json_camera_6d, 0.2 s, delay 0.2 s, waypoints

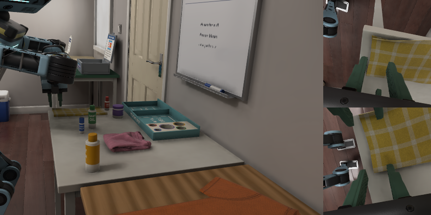R -517 -18 1451, -12 87 48, 93 -8 37, 33. L -551 -45 1534, 11 99 -1, 93 -10 35, 33. Base. Camera 1248, 7 -96 -26
{"right": {"position": [-0.517, -0.018, 1.451], "rotation": [-0.357, -0.488, 0.796, 0.926, -0.076, 0.369], "gripper": 0.033}, "left": {"position": [-0.551, -0.045, 1.534], "rotation": [-0.349, 0.047, 0.936, 0.931, -0.098, 0.352], "gripper": 0.033}, "base": [0.000, 0.000, 0.000]}

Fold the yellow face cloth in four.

{"right": {"position": [-0.517, -0.015, 1.451], "rotation": [-0.346, -0.490, 0.800, 0.931, -0.072, 0.358], "gripper": 0.033}, "left": {"position": [-0.551, -0.043, 1.534], "rotation": [-0.346, 0.045, 0.937, 0.932, -0.098, 0.349], "gripper": 0.033}, "base": [0.000, 0.001, 0.000]}
